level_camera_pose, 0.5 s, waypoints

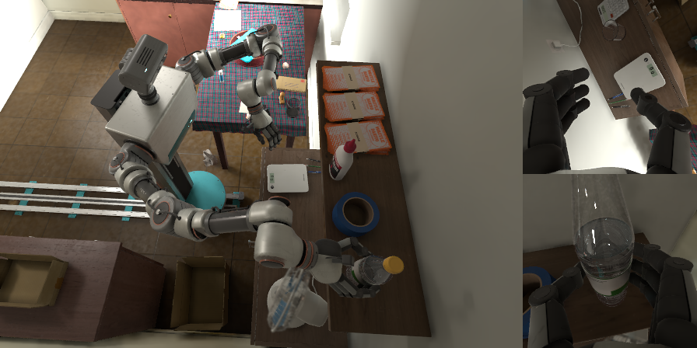R 245 647 68, 91 37 -17, -19 1 -98, 51, tips 0 -37 145, 23 32 147, 0 32 147, -23 31 146. L 42 971 616, 34 83 -45, -64 55 54, 55, tips 0 37 144, 23 -35 147, 0 -35 147, -23 -35 146. Base. Camera 1370, 1 90 44, 100 -1 0
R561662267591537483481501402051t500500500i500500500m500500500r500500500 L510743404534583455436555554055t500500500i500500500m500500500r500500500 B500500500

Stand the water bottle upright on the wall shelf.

R561662268591537483481501402036t500520496i500490498m500489498r500489498 L510743404534582455436556554055
